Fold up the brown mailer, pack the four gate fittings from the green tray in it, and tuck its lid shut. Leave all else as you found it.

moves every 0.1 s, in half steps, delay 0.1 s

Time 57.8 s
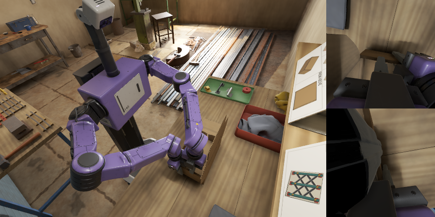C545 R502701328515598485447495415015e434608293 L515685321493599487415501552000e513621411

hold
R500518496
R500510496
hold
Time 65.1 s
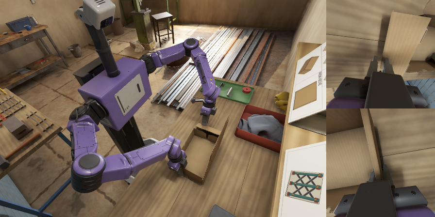C545 R502703328516598486447497415015e434609293 L543689394487597481447477418019e533606479

L464480438527500482527
L464498438
L466516441
L473534453500502493500
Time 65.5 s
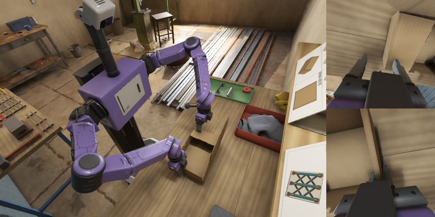C545 R502703328516598486447497415015e434609293 L536683383499600499446499416075e533599462

L482550469494502490497e502518467
L493560483491500484500e504520486
L499566494490500483486e505524493
R499518498 L505562501491500480500e504520495
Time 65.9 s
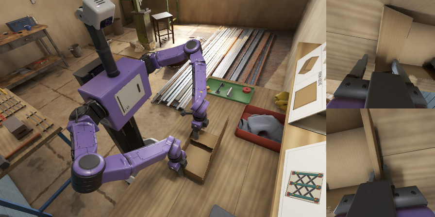C545 R502703328516598486447497415015e434609293 L532689377505600498445500416072e533600455

R499514498 L508556509495500480485
R499510498 L510542510498500480500
R499508498 L510530513502498483487
L509518511502498487500
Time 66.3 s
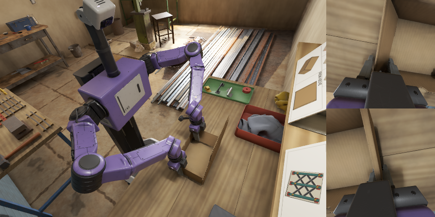C545 R502703328516598486447497415015e434609293 L532698378516599494446503416043e533602454

L508514509503498494490
hold
R499508498 L505510504503500498490
L504510502503500498490
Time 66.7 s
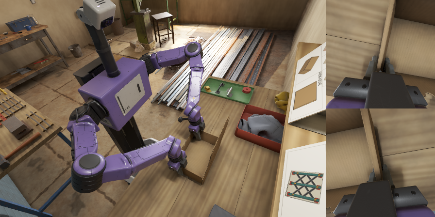C545 R502703328515598486447496415015e434609293 L533700379520598494447505415023e533602453

L502510499503500498491
L502510499505500497492
L502508499505500497492
L502508499507500496493
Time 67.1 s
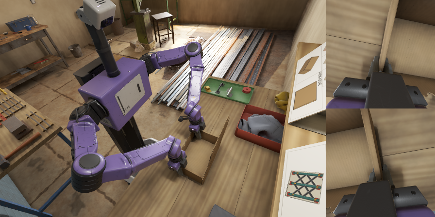C545 R502703328515598486447496415015e434609293 L534700380520598492447504415014e533602455

L502508499507500496493
hold
L501508497
hold
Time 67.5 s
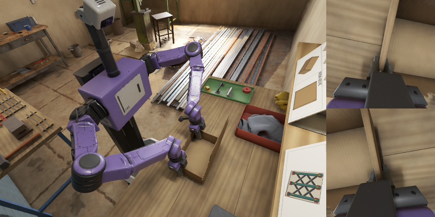C545 R502703328515598486447496415015e434609293 L534700380520598492447504416013e533602455

hold
L501502497500500500500
hold
hold
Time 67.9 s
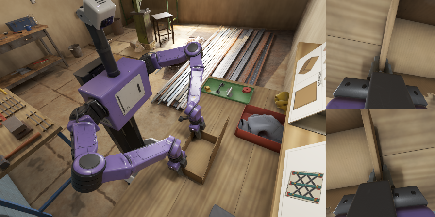C545 R502703328515598486447496416015e434609293 L534700380519598491446503416013e534603455

hold
hold
L501500497500500500500
hold
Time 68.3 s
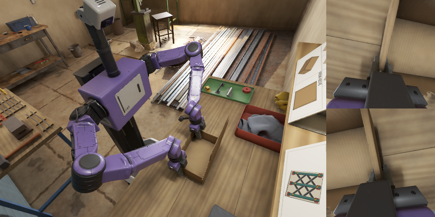C545 R502703328515598486447496416015e434608293 L534700380518598490446502416012e534603456

hold
hold
L502500499500500500500
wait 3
R495496503502500499537 L502500499500500500508
R492488507505502497500
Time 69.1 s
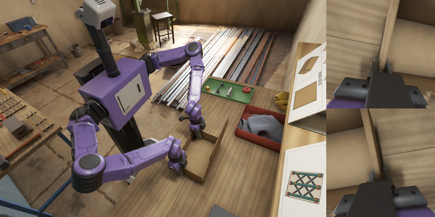C545 R502703328515598486447496416015e434608293 L534700380518598489446501416012e534603456

R493486508 L500500500
R497488506503502498500
R499494503
hold
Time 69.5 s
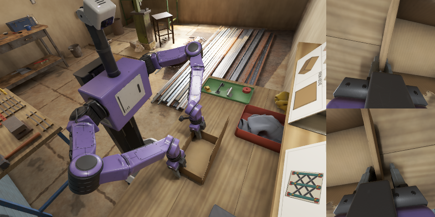C545 R501701329517598488446499416052e432608292 L534700379518598489446500416013e534603457

hold
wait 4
R496500500 L498500501
R494498501 L497498502
R494498501
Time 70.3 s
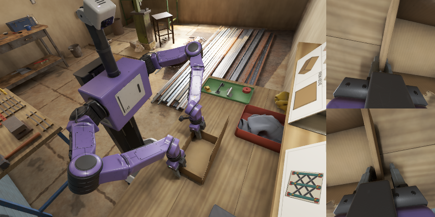C545 R501701329517598489446499416052e432607292 L534700380518598489446500416013e534603457

hold
hold
hold
R506456499504500502500
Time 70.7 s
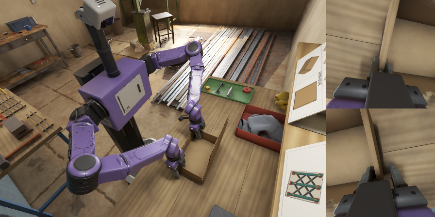C545 R500701329517598489446499416052e431607292 L533700380518598489447501415013e534602457

R514412496506498506496e484464500
R528382505506490510500e495456507
R539384517506476515489
R558408536506446518500
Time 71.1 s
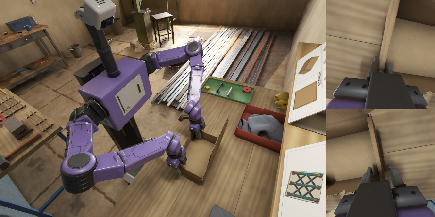C545 R502690329515599491447500415048e429603292 L533700380518598489447501415013e534602457

R573438550505420516491e564498535
R576468556503400510500e567522533
R571488551505390504491e560538528
R565498545504386500500e551546524
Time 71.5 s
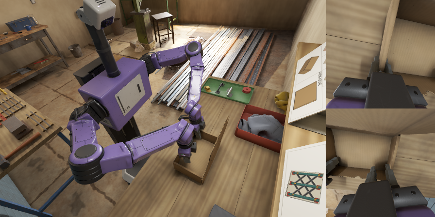C545 R513678335508600498482499402028e438601297 L533700380518598489446501416013e534602457

R563504542505386497491e550548527
R567506549504386495500e555548535
R574506561504390495497e562552547
R579506581503410494500
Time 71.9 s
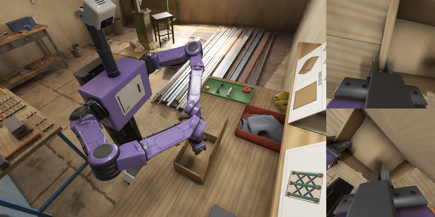C545 R524678343507600505545502411010e447608302 L533700380518598489447501416013e534602457

R580506599503436494495
R578506612502458492500e576526592
R575508614502472492500e570526598
R558518593501480495500
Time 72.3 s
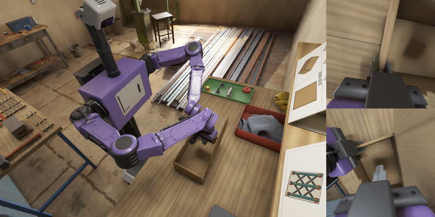C545 R537679357506599511578502438000e459614314 L533700380518598489446501416013e534602457

R542528568501488495500 L500500500502500499500
R524530537 L499506498505500497500
R512526516 L501512497509500495500
R504522502 L501516497
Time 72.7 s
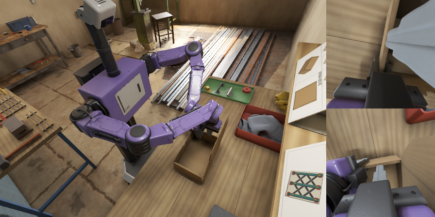C545 R545682371507599512584501446000e467618326 L533700380518598490446501416013e534602456

R502522499 L500518500507500496500
R502526499 L500522500
R503530498 L500526500
R503532498 L500528500
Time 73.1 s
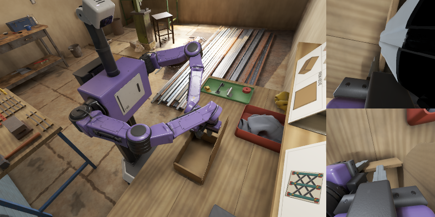C545 R545685371508599512584500446000e467619327 L533700380520598492446504416014e533602454

L499528498
L500528500
R504526500 L500528500
hold
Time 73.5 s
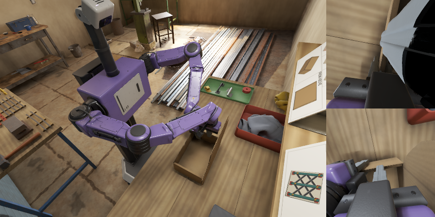C545 R545686371508599512584499446000e467620327 L533701379520598491446503416015e534603454

hold
L500518500
L500510500
Le498506489
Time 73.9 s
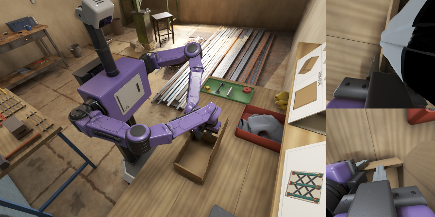C545 R545686371509599512584499446000e467620327 L533702379520598491446503416014e534603454

hold
hold
hold
hold
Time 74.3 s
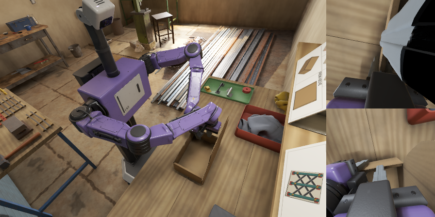C545 R545686371508599512584500446000e467620327 L533702380520598491446503416014e534604454

L500506500504500500510
R504522500 L500504500504500500533
R503510498 L502502499503500501500
R498494492499502503500 L503496498498502501504
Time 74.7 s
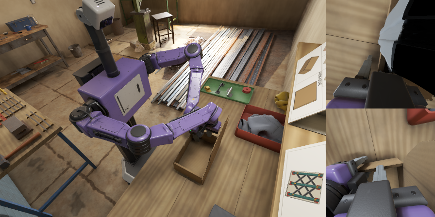C545 R545686371508599512584500446000e467620327 L533702380520598492446504416047e534604454

R477472467498516504500e481474463 L503496498495502503500
R448452438497532506500e458458427 L501494497493502504500
R417446407498546508500e435448399
R396452387498556508500e415446388 L496488498
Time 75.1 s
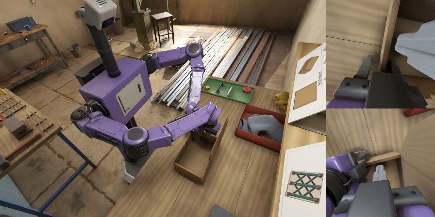C545 R543682367507599511580501440000e464617322 L534702379518598490446502416051e534603455

R386462378497564511500e401446391 L503456494502500503500
R380466380497570511510e389448400 L511416491505500509503
R374466385497576511509e383448413 L516384495507500512500
R370464390496580509511e376450424 L517374509511502515500
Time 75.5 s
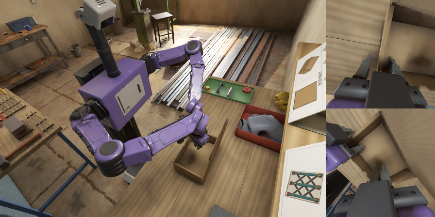C545 R525675348506600507555503417010e449608304 L534696378516598490446500416054e533601457

R367462392496580509500e368454435 L516382537512516516500
R369462396496580509526e366460448 L517396566513530515493
R379466401497574511500e373472460 L516414583513544515500
R394470416496566509500e386484471 L514428584511550512500
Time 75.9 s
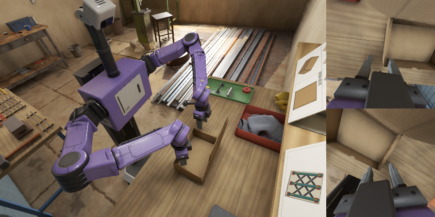C545 R502668328504600502508502400047e428600292 L537674385507600496438501422047e532594465

R417478437498550508500 L511448567509542511500
R442484455497536506500 L508466546507530508500
R466492473 L503482526505518504500
R485496486499512503500 L504492514
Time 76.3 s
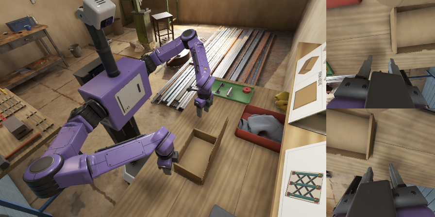C545 R489665318501600500481501402047e411599288 L539666395501600499422500438047e530593477

R494498494 L501496506
hold
hold
hold
hold
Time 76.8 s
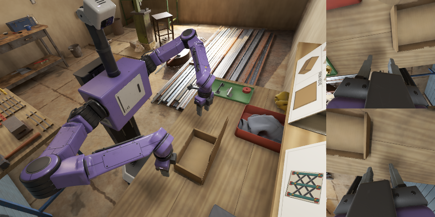C545 R487664317501600500477500403047e409598288 L539665396500600500420500440047e530592478

B500500498
B500500492
B500500483
B500500474
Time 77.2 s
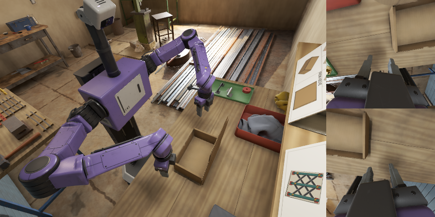C545 R486664316500600500476500403047e408598288 L539665395500600500419500441047e530592477

R496500498 B500500466
L499500498 B501500458
L499500498500502500500 B501500450
B500500444
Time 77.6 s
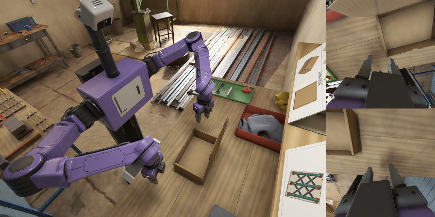C545 R474664309500600500465500406047e395598289 L535665381500600500413500450047e535592466

R499502498 B500500438
R497500500 B501500432
L499500499 B501500427
B500500423
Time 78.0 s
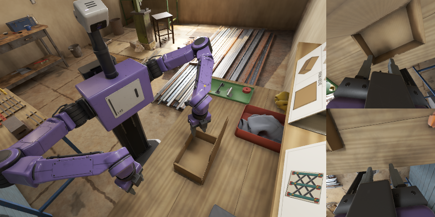C545 R452664300501600500448500415047e372598295 L526665359500600500405500468047e542592443

B500500420
B501500418
B501500417
B501500416
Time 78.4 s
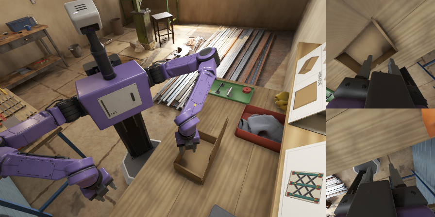C545 R423664295501600500429500429047e344598309 L508665334500600500400500492047e544592413

B500500417
B500500419
B501500422
B501500425
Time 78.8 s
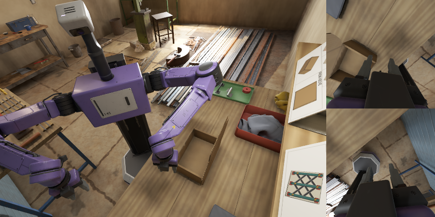C545 R392664297501600500414500449047e320598330 L485665315500600500401500516047e539592382

B500500429
B500500434
B501500440
B501500447
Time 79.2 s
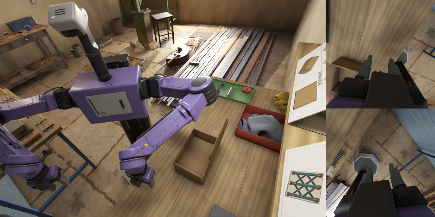C545 R368664304501600500405500468047e303598353 L462665303500600500407500536047e528592356

L502500500 B500500454
B500500462
B500500470
R502500500 B500500479
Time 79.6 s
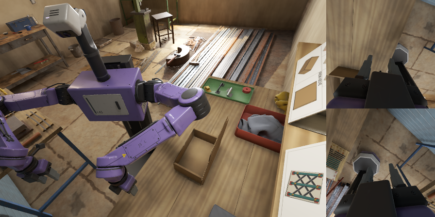C545 R353664312501600500402500480047e295598370 L447665298500600500412500548047e518592341

L502500500 B500500488
R504500498 L504500500 B499500496
B493500503
B481500509
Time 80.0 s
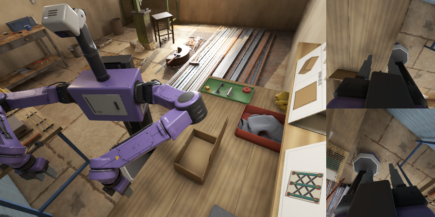C545 R350665314501600500401500483047e293598375 L443665297500600500414500551047e515592337

B469500514
B458499519
B449499523
L502498504500498500500 B441499525
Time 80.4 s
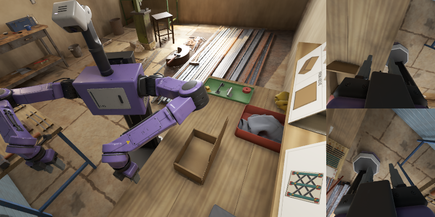C545 R357665325501600500402501479047e296598382 L451665313500600500412500547047e519593353

B437498527
B434498529
B434498527
B436498525
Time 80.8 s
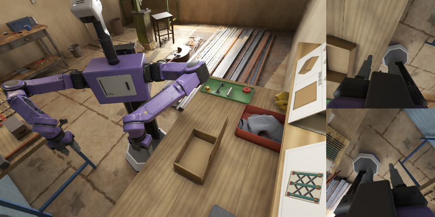C545 R367664348500600500404500471047e302598399 L462665343500600500408500539047e527592388

B441498525
B448499521
B457499517
L498502496 B467499514
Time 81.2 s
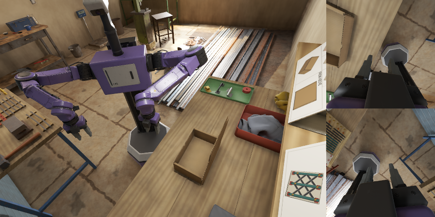C545 R374664369500600499407500464047e306598416 L469665371500600500405500532047e531592421

B478500509
B491500503
B502500507
B510500518
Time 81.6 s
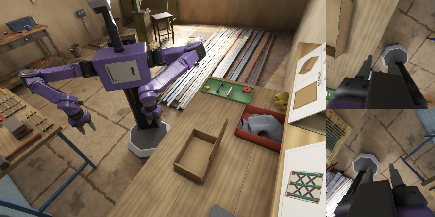C545 R376664376500600499407500462047e307598423 L471665380500600499405500530047e532592435

B517500533
R504500498 B524501546
L506502501 B530501558
R505500497 B534502565
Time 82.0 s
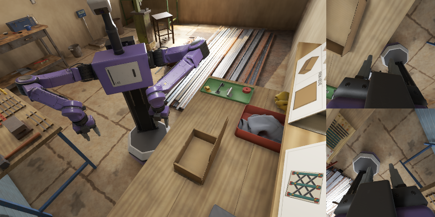C545 R387664366501600500411501455047e314598407 L481665378500600500402500522047e537592437

B538502572
R504500499500498500500 B541503576
R504500501 B541503577
B540503576
